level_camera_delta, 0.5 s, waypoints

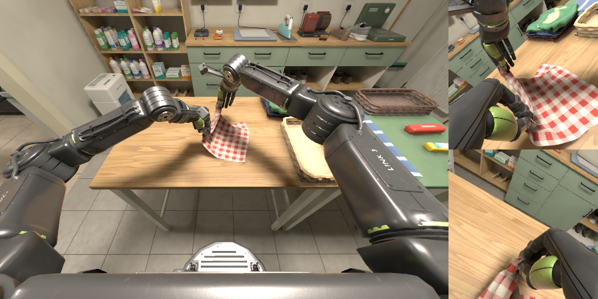R -18 384 574, -20 98 -4, -1 4 100, 0, tips 15 53 119, 21 59 126, 4 55 125, -12 51 122, -27 52 109. L -68 384 407, 16 99 4, -37 10 -92, 0, tips 15 -44 123, 22 -52 126, 8 -51 126, -13 -47 121, -28 -49 109. Base. Head 0 50. Camera 483, 0 77 64, 100 0 0

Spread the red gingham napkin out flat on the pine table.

R489467498510505499500t504519489i499479491m501493496r500500500l500500500 L489468498497500492500t504469483i496520490m497512494r500499500l500500500 B500500500
